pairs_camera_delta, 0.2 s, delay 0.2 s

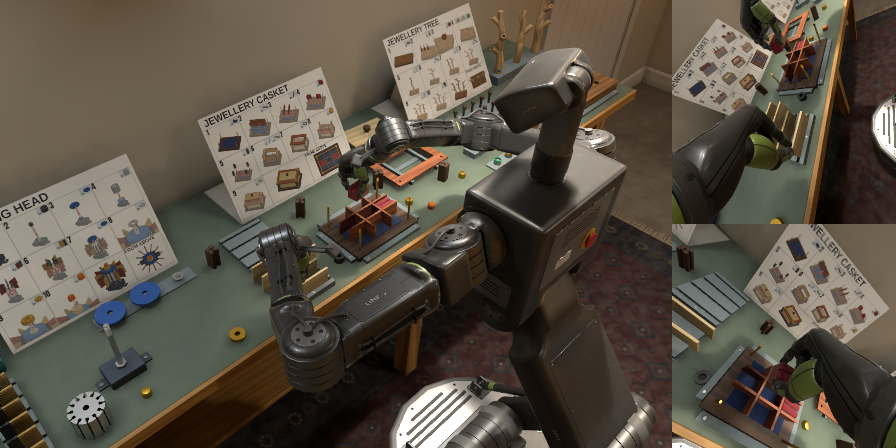R 43 -88 1557, 2 76 65, -74 -43 52, 15, tips 15 25 124, 15 66 126, 7 45 63, -10 42 56, -22 42 51. L -74 112 1376, 3 74 67, -13 67 -73, 0, tips 15 -39 124, 17 -51 125, 6 -44 68, -10 -41 61, -21 -40 55. Base. Camera 1125, -1 -75 -67

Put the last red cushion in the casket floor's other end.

R: position x=-30 y=+58 z=-11 rotation rx=+0.3 ry=+3.4 rz=+3.3 grip=-15 thumb thumb_x=+0 thumb_y=+9 thumb_z=-2 index index_x=+1 index_y=-9 index_z=-2 middle middle_x=+0 middle_y=+0 middle_z=+0 ring ring_x=+0 ring_y=+0 ring_z=+0 little little_x=+1 little_y=-1 little_z=+0 | L: position x=+0 y=+0 z=+0 rotation rx=+0.0 ry=+0.0 rz=+0.0 thumb thumb_x=+0 thumb_y=-3 thumb_z=-1 index index_x=+0 index_y=+3 index_z=-1 middle middle_x=+0 middle_y=+0 middle_z=+1 ring ring_x=+0 ring_y=+1 ring_z=+0 little little_x=+0 little_y=+1 little_z=+1 | base forward=+0 left=+0 turn_left=+0.0
